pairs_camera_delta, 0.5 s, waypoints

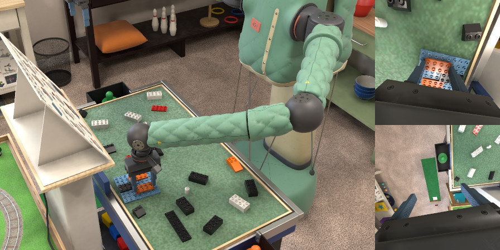R -427 -425 1899, -1 79 61, 60 49 -63, 110. L -147 202 1624, -1 79 61, -91 25 -33, 56. Base. Camera 1198, 1 -79 -61

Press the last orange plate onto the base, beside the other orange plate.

R: position x=+0 y=+0 z=+0 rotation rx=+0.0 ry=+0.0 rz=+0.1 | L: position x=+0 y=+8 z=+7 grip=-10 | base forward=+0 left=+0 turn_left=+0.0
